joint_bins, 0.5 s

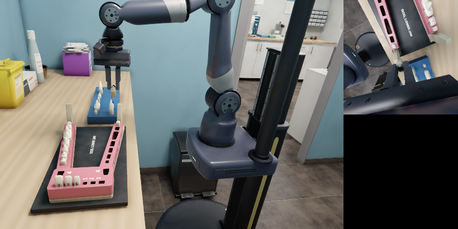R joints -3 18 79 0 83 100, 476 18 190, 0 -1 -100, 99 -13 0, 16. Torso joints 500. Base. Camera 457 803 453, -22 -88 -42, -98 20 8

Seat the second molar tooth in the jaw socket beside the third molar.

101 139 157 127 88 158 0 128 128 128 128
